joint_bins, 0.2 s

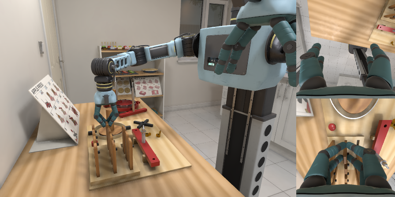R joints 75 39 -82 83 -102 87 55, 539 -199 913, 0 0 -100, -98 21 -1, 0, tips 19 -5 131, 19 8 130, -19 9 131, -19 -13 131. L joints 125 66 -99 109 -68 108 -45, 409 292 1167, 0 0 -100, 0 -100 0, 112, tips 19 66 131, 19 -66 131, -19 -66 131, -19 66 131. Torso joints 721. Base. Camera 744 470 1212, -49 -82 -28, -86 51 0

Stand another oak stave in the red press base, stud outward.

133 143 134 149 134 139 149 0 128 128 128 128 128 128 128 128 128 128 128 128 128 128 128 128 128 128 128 255 128 128 128 128 128 128 128 128 128 128 128 128 128 128 128 128
